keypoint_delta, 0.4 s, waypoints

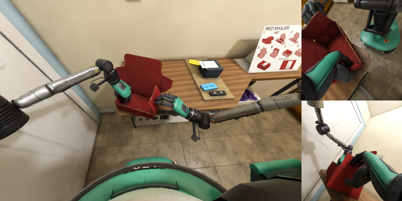R 47 428 270, -85 41 34, -38 -91 14, 52, tips 15 14 124, 21 80 126, 4 81 125, -12 81 122, -28 83 109. L -168 480 345, -31 94 11, -89 -33 31, 5, tips 15 -37 124, 20 -57 125, 4 -58 124, -12 -57 119, -28 -57 109. Base. Head -6 49. Camera 1327, 1 81 58, 100 -1 0

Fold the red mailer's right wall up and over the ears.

R464484516529530485511550491t500500500i500501500m500500500r500500500l500500500 L500500500504502499494499503t503471487i500518492m500503498r500502499l500499500 B500500500
